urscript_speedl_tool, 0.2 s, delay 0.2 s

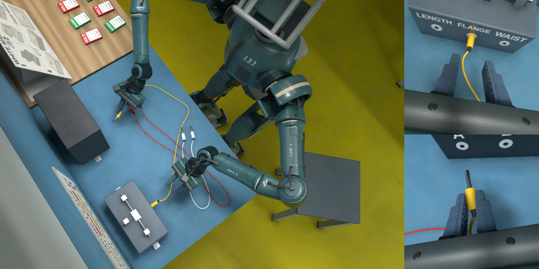R -194 1340 528, -42 75 -51, -76 1 65, 12. L 17 1296 219, -57 70 -42, -60 0 80, 32. Base. Camera 2227, 10 94 31, 99 -10 0

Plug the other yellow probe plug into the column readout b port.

speedl(in_tool([0.008, 0.045, 0.088, -0.15, 0.06, 0.14]), a=5) # right
rq_move(255) # right
speedl(in_tool([0.000, 0.000, 0.000, 0.00, 0.00, 0.00]), a=5) # left
rq_move(182) # left
set_base([0.000, 0.000, 0.00])
